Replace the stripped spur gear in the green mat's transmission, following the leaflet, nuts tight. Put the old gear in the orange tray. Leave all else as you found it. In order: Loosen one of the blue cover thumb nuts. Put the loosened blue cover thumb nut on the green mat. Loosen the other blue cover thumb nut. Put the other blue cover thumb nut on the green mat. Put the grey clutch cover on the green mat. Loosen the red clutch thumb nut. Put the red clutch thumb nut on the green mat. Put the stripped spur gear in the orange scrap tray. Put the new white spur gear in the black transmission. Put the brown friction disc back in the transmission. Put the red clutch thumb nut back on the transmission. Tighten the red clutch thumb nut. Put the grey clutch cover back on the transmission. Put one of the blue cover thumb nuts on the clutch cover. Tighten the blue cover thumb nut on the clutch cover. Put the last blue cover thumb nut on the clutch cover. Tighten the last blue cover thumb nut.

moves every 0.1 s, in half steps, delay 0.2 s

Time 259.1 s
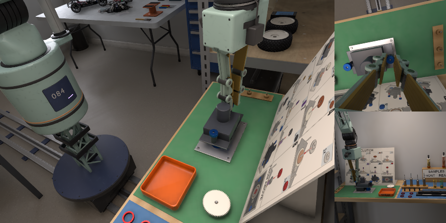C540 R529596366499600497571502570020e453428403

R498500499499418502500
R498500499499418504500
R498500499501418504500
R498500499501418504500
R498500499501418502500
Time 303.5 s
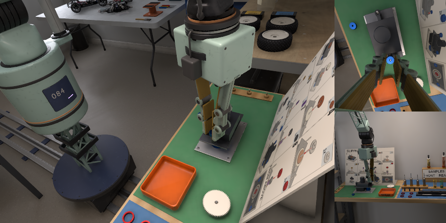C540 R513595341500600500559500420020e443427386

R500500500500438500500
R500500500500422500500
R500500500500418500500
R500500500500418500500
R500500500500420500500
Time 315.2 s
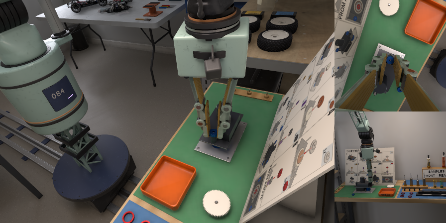C540 R513595341500600500402500520019e443427387

R499500498500416500500
R500500500500422500510
R499500498500448500509
R500500500500476500500
R500500500
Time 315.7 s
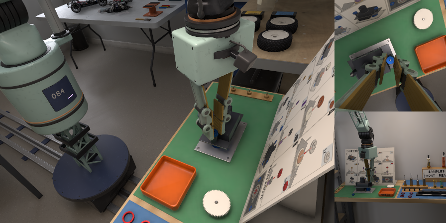C540 R513595341500600500415500448019e443427387

hold
hold
hold
hold
R500500500500532500500
R500500500500564500500
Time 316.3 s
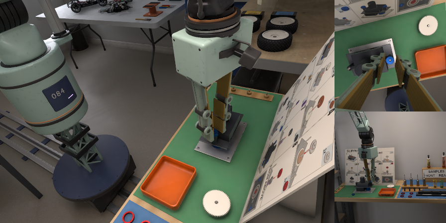C540 R513595341500600500421500439029e443427387

R500500500500580500500
R500500500500580500500
R500500500500582500500
R500500500500580500500
R500500500500580500500
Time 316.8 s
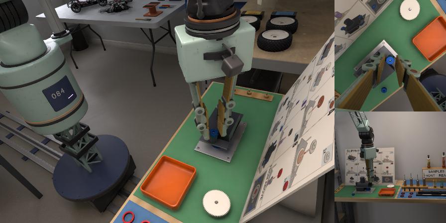C540 R513595341500600500400500493029e443427386

R500500500500580500500
R500500500500580500500
R500500500500580500500
R500500500500580500500
R500500500500580500500
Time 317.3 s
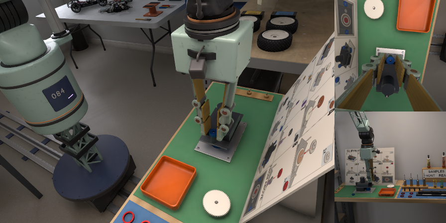C540 R513595341500600500421500562029e443427387

R500500500500580500500
R500500500500580500500
R501500502500580500500
R501500502500580500500
R500500500500580500500
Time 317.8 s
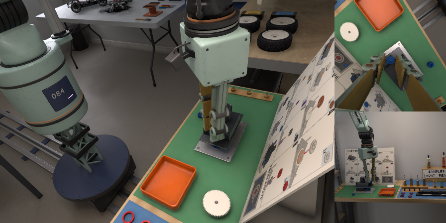C540 R513595341501600500482500598029e443427387

R499500498500580500500
R500500500500580500500
R500500500500580500500
R500500500500580500500
R500500500502580499500
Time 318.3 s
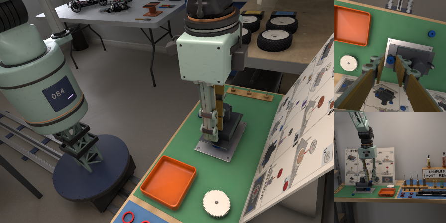C540 R513595341500600499553500585029e443427387

R500500500502580499500
R500500500500580500500
R500500500500580500500
R501500502500580500500
R500500500500580500500
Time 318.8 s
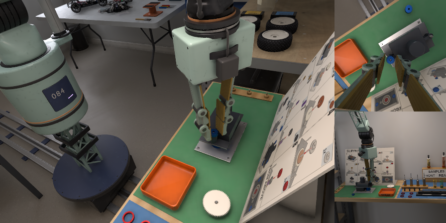C540 R513595341500600500596500528029e443427387

R500500500500580500500
R500500500500580500500
R500500500500580500500
R500500500500580500500
R500500500500580500500
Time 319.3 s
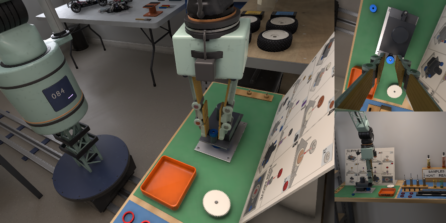C540 R513595341500600500590500457029e443427387

R500500500500580500500
R500500500500580500500
R500500500500580500500
R500500500500580500500
R500500500500580500500
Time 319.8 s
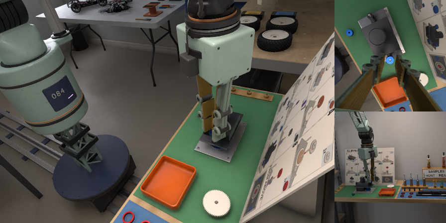C540 R513595341500600500539500408029e443427387

R500500500499574498500
R500500500499548498500
R500500500500518500500
hold
hold
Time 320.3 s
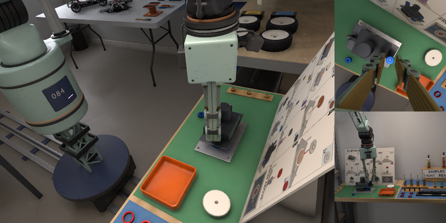C540 R513595341500600500481500402029e443427387

R500498500500496500484
R500498500500488500500
R500500500500462500500
R500500500500434500500
R500500500500418500500
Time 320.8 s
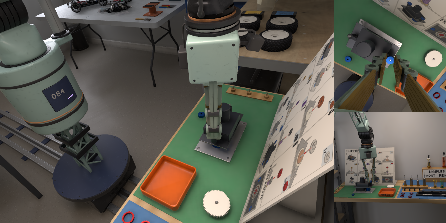C540 R513595341500600500488500401020e443427387

R500500500500414500492
R500500500500416500500
R500500500500416500500
R500500500500416500500
R500500500500416500500
